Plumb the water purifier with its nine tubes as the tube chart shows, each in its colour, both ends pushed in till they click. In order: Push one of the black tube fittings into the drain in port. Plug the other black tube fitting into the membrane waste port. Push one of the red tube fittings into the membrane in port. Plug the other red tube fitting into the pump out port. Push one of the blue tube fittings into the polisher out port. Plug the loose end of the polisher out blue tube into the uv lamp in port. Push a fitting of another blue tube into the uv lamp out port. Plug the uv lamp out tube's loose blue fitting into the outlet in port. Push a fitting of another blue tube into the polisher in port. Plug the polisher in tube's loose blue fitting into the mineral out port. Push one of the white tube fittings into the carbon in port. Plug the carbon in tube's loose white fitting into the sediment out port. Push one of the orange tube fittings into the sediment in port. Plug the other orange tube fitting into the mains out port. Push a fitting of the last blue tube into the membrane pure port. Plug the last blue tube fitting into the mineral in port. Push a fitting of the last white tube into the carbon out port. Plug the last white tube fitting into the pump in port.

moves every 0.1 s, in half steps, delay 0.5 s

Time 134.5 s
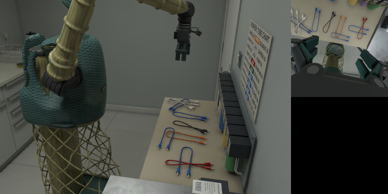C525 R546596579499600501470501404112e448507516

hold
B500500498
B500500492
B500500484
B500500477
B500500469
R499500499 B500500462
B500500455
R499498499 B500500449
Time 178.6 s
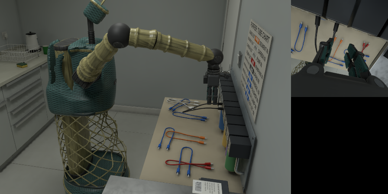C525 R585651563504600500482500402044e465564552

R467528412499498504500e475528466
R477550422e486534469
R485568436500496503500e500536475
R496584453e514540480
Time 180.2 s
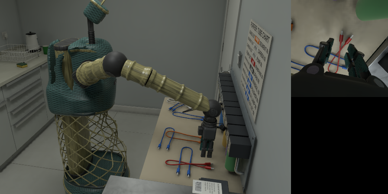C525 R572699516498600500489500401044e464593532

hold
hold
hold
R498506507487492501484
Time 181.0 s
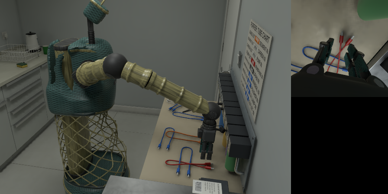C525 R572700517498600500489500401044e464593532

R499518504472484500500e526478533
R500520500483490500500
R500522497
R499524496499500501500
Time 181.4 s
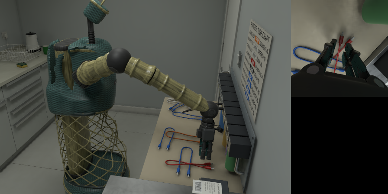C525 R572703518498598482500482402028e468588537

R499522493
R500512497
hold
hold
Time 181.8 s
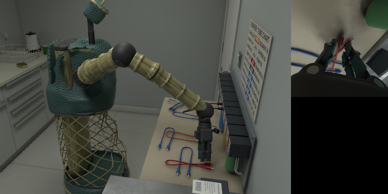C525 R572708518500594466509466406028e474584543

R500498500500500500472
hold
hold
hold
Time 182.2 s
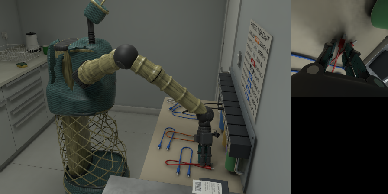C525 R572712518500594465509466407028e475585544

hold
hold
hold
hold
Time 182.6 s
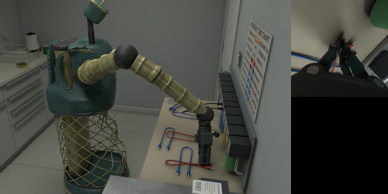C525 R572711517500594465509466407001e475585544

R500502500500500500522
hold
hold
R500500500
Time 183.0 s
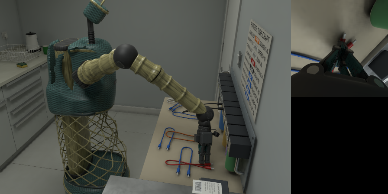C525 R572711517500594465509466407000e475585544

R498482507
R500456517e484478501
R500440523500500500516
R498442524
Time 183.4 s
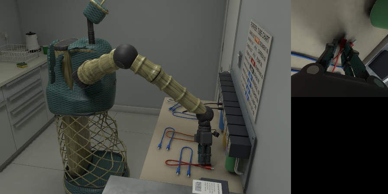C525 R572712517500594465509466407029e475585543

R500458517
R501480507
hold
hold
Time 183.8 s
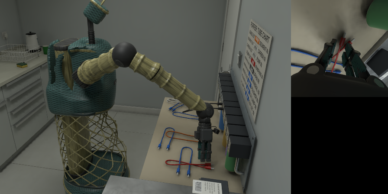C525 R572706519500594465509466407028e474583544

hold
hold
hold
hold
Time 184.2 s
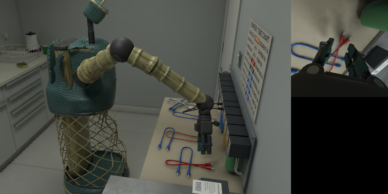C525 R572699522500594466509466407044e471578545

R500518492500502500484
R500536483e511524492
R502542482e511528489
R502534484e510522493
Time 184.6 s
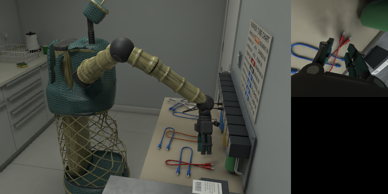C525 R572699522500594466509466407044e471578545

R500526489e507516496
R499520493e507514496
R499518493e506512497
R500518494e506512497
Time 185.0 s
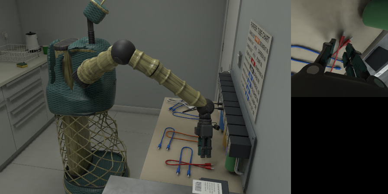C525 R572704520499594466508466406027e472581544

R500510497
hold
hold
R500498503500500500472
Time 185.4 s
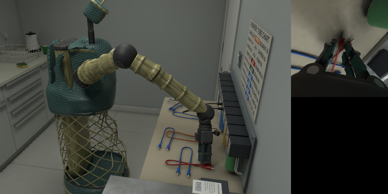C525 R572710517499594466508466406028e474585543

R499500501
R499500501
hold
hold
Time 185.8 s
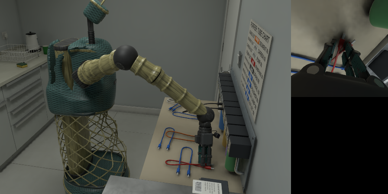C525 R572712516500594466508466406028e475586543

hold
hold
hold
R500500500
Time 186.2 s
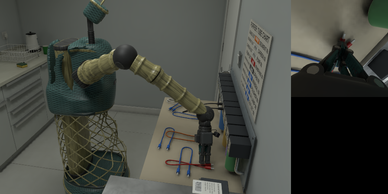C525 R572711516500594466508466406000e475586543

hold
hold
hold
hold
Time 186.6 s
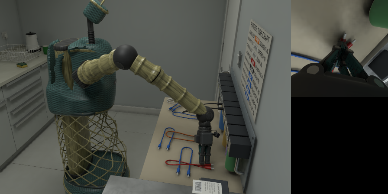C525 R572712516500594466508466406000e475586543

hold
hold
hold
R500500500500500500528
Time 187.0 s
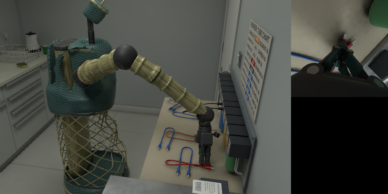C525 R572711516500594466508466406000e475586543

hold
hold
hold
R500498503
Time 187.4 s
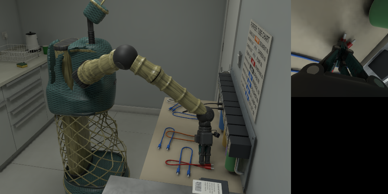C525 R572711516500594466508466406000e475586543

hold
R501492504
R501470510
R501448518500502500516
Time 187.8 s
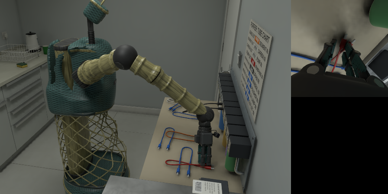C525 R572712516500594466508466406028e475586543

R500440523
R498450521e486476505
R500474511e492490500
R500492503
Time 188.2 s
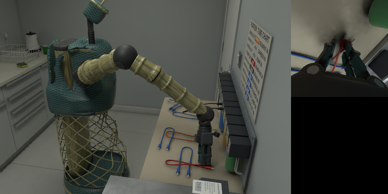C525 R572711517500594466508466406028e475586543

hold
hold
R510502496510498490469
R517508489520498480500
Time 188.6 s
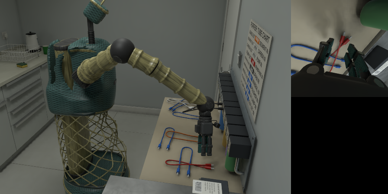C525 R572699521500594466507466406044e471579545

R517512483524498476500
R520512483524498473500
R521508488524498473500
R520506489523498475500e448556444
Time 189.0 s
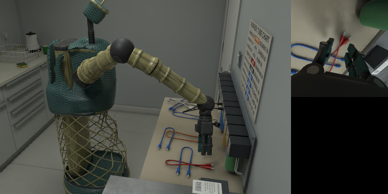C525 R573699521500594467508467406044e471579545

R519510487522498473500e448558447
R519514487522498473500
R517520492516498482500
R517526495507500490500
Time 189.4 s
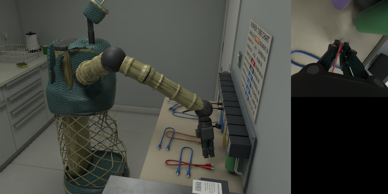C525 R578702517520597486504485401013e460588531

R516526499
R511524503
R508520503
R507520502500500500487
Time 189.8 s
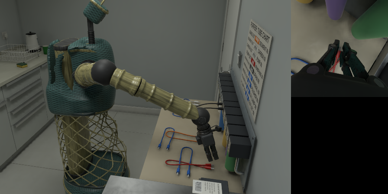C525 R581704515535594499504498400013e452598524

R506522503
hold
R500512503
hold
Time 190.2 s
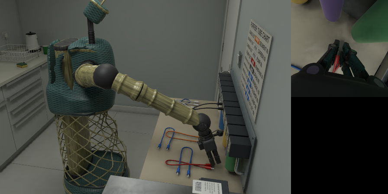C525 R584709514537593501503499400013e455603523

hold
hold
hold
R499496501500502500500
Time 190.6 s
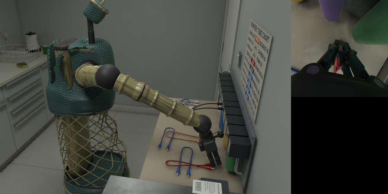C525 R585712514537593501503500400013e456604523

R497478494500512500500
R496460487500524500500
R492454480500532500500e494464511
R489462472500534500500e496464513
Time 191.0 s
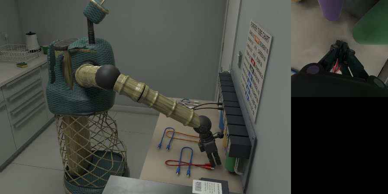C525 R585712514537593501503500400005e456604523

R488478462500534500500e500468514
R486490457500536500500e505474514
R485500453499536501500e510482513
R484506452499532501500
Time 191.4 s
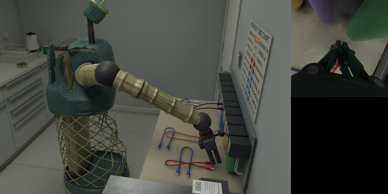C525 R584707512537593497491500400005e456600524

R485518459499526501500
R488528467500518500500
R492534477
R496532487499502499510
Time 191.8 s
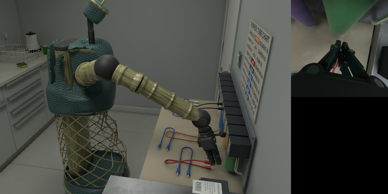C525 R581703502535593486462500408005e456593527

R496520496
hold
hold
R500496503500500503500
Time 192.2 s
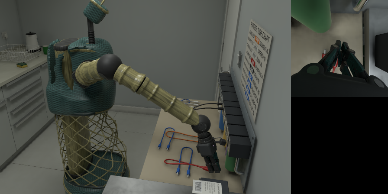C525 R578709494532593482449500414005e458594528

R494484506506500511500
R489470508511500520500
R483464511514500523500
R477466514515500524528e504508499
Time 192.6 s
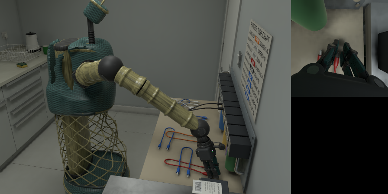C525 R578711493532593481449500414016e459595528

R474470517515500527500
R472474517515500527500
R471478519515500524500
R474484519512500521500
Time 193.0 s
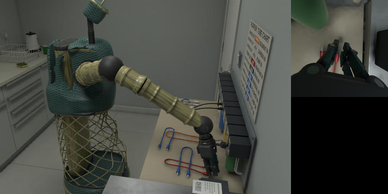C525 R576706495521597488449500414016e460595528

R484490513507500513500
hold
hold
hold
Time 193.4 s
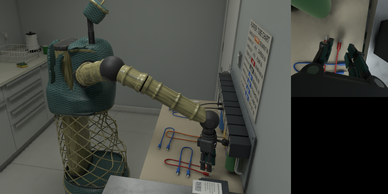C525 R570701498504600498449500414044e461595529

R497520500500492500484
R496540499499486501500
R494544497499486501500
R499534499499488499500e500520492
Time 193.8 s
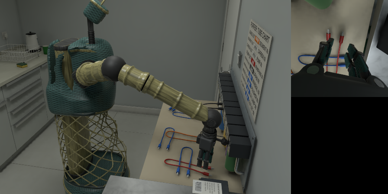C525 R568700500497600502449500414044e463595530

R499526501
R497520503
R497520503
R499520501
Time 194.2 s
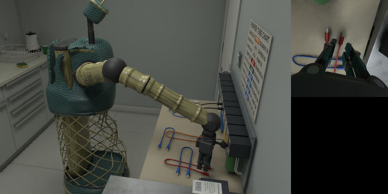C525 R567707499496600502456500410028e464598529

hold
hold
hold
R500500503500500500472
